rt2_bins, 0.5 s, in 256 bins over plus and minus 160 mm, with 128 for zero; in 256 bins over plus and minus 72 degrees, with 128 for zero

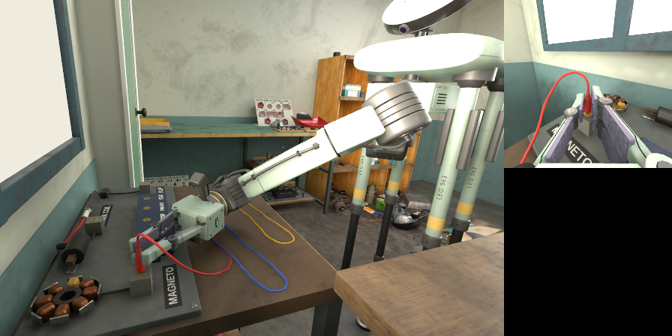R 958 78 74, 87 48 -7, 48 -88 1, 10. Base. Camera 1020 451 310, -53 -80 -27, -84 54 5

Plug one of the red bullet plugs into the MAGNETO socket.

0 129 128 120 128 128 128 254 128 128 128
